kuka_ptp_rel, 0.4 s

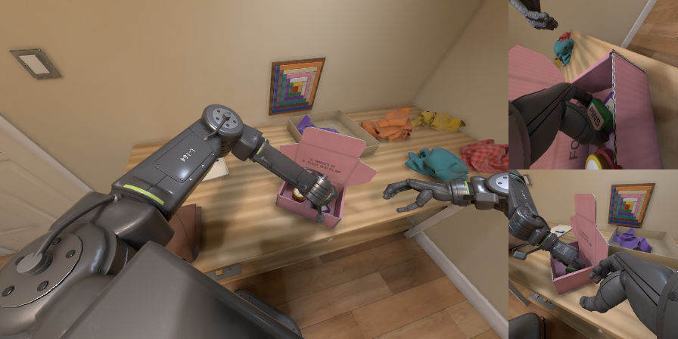R joints 76 52 -85 71 136 -67 -29, 541 -213 952, -46 44 -77, 69 72 0, 34, tips 13 16 104, 18 63 105, 3 63 105, -11 63 102, -23 65 92. L joints 88 13 -119 94 36 -48 57, 541 -32 839, 26 22 -94, -66 75 0, 53, tips 13 -10 105, 19 -78 107, 6 -72 105, -9 -36 47, -18 -35 43. Torso joints 719. Base. Head 27 48. Camera 125 34 1387, 59 30 -74, 45 -89 0

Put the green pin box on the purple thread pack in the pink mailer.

L: GRIP(56.7)
L: SET_thumb({thumb_x -0.6, thumb_y 10.1, thumb_z 0.6})
L: SET_index({index_x -0.1, index_y -2.8, index_z -0.8})
L: SET_middle({middle_x 0.1, middle_y -10.2, middle_z 1.0})
